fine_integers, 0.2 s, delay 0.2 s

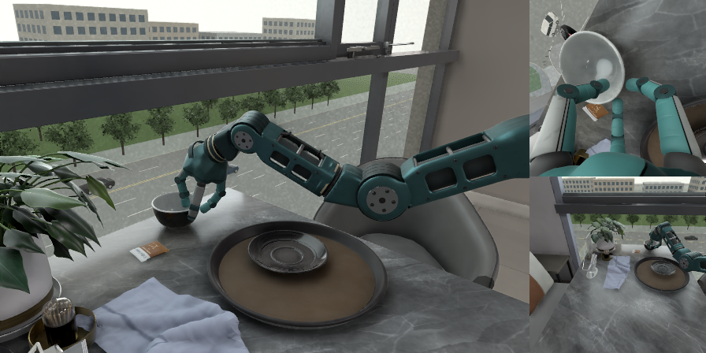R 683 -325 60, 25 -21 -95, -72 61 -32, 30, tips 0 -23 152, 20 11 152, -20 12 153. Camera 688 478 448, -18 -91 -36, -98 18 4
68263,-32507,6018,-12514,26929,-4485,2954,0,-2323,15224,1983,1145,15250,-1998,1154,15250

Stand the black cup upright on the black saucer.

68209,-32478,4421,-12506,26927,-4489,1823,0,-1738,15073,1326,741,14951,-1340,749,14951
